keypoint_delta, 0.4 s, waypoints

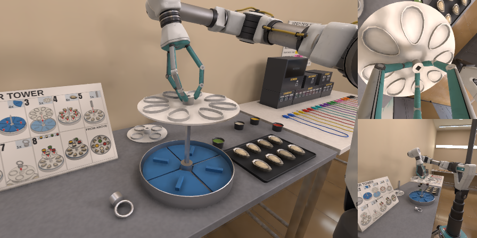R 28 160 551, 24 94 -26, 61 -35 -71, 28, tips 0 -22 198, 20 10 199, -15 9 198. Base. Camera 1253, 1 38 92, 100 -1 0

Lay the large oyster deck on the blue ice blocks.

R500642499509495490491506511t501523493i462480481m532485485 B500500500
